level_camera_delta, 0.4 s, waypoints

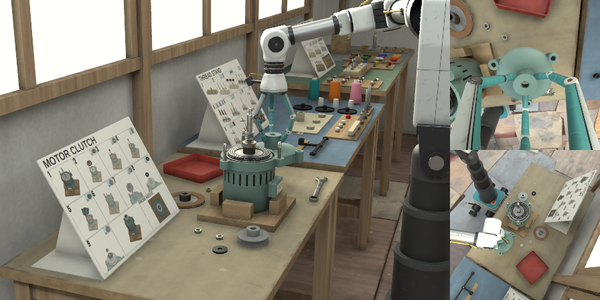R 149 540 1876, 1 100 -1, 85 0 53, 44, tips 0 -28 198, 25 15 199, -24 15 199. Base. Camera 696, 0 29 96, 100 -1 0

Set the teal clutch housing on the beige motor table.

R500542500500500501485t500525492i465481486m535480486 B500500500
